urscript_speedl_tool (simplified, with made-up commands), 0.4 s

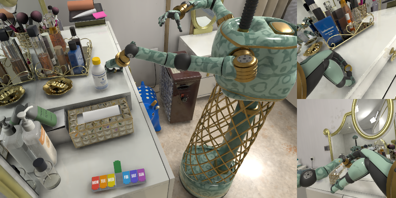R 101 406 910, -2 41 -91, -89 -42 -17, 81, tips 13 -10 103, 18 89 104, 3 90 105. L -170 587 814, 0 93 37, 100 0 1, 10, tips 14 -22 91, 15 -53 92, 5 -37 62. Camera 1614, -1 69 73, 100 1 0

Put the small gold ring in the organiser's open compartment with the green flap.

right: speedl(in_tool([0.000, 0.000, 0.000, 0.00, 0.00, 0.00]), a=5)
right: rq_move(0)
right: set_thumb([0.000, 0.000, 0.000])
right: set_index([0.000, 0.000, 0.000])
right: set_middle([0.000, 0.000, 0.000])
left: speedl(in_tool([0.000, 0.000, 0.000, 0.00, 0.00, 0.00]), a=5)
left: rq_move(240)
left: set_thumb([0.001, -0.006, -0.003])
left: set_index([0.002, 0.003, -0.003])
left: set_middle([0.000, 0.000, -0.011])
